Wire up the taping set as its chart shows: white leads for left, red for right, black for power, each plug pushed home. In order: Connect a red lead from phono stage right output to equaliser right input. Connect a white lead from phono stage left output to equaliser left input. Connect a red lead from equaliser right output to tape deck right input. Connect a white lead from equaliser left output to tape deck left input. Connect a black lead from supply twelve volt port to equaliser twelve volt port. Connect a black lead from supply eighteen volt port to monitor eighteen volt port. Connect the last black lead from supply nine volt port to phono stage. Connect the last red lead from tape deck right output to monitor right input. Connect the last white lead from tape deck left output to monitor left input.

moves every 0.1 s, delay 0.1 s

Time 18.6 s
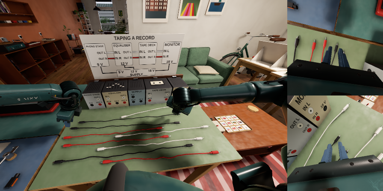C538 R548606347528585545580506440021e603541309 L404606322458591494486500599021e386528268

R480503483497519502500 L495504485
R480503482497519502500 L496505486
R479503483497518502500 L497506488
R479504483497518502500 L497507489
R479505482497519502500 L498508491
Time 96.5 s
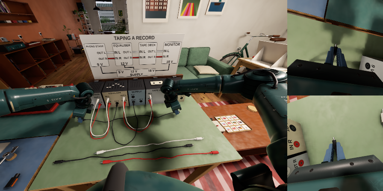C538 R553614352542591506512501401011e593542315 L411612334458591495487499599011e394540278

R501464471500498500500 L506462464499503501500e482475478
R503468466499495500500 L506467459499507501500
R504471463499493500500 L507472456499510500500
R503474462500490499500 L508475455499512500500
R503477462500487499500 L510478458499514500500
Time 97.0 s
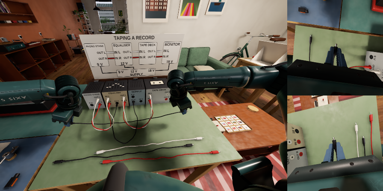C538 R553595335541591510521501402011e602533309 L415593313458591500499499600011e385528266

R505480465499486499500 L514480463499516500500
R507484474499485499500 L521483475500518501500
R508487483500484500500 L526487488500518501500
R509490493500484500500 L530492499499518500500e512488513
R510492500500484499500 L532494507499519500500
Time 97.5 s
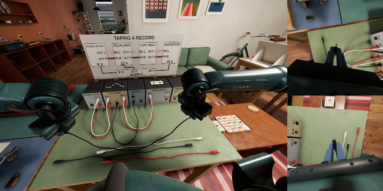C538 R557585321536591523551501414011e612531299 L428584300460590515534500594011e383522261

R511493505500484499500 L534495512500519500500
R511494508500483500500 L535497515500518499500
R512496512500483500500 L536497517500518500500
R512498514500484500500 L537498519500518500500
R511500516501484500500 L538500524500518500500
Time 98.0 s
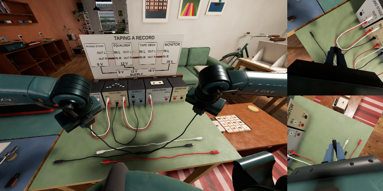C538 R563583325529591531573500432011e620533291 L445582308466590526562500579011e392519271

R510502518501484499500 L538502528500519499500e527500521
R510504520500484499500 L539504533500518499500e527500520
R509506522500484500500 L538506538501516500500
R507510524501484500500 L537507540501515500500
R505513527501483500500 L537508540500515499500
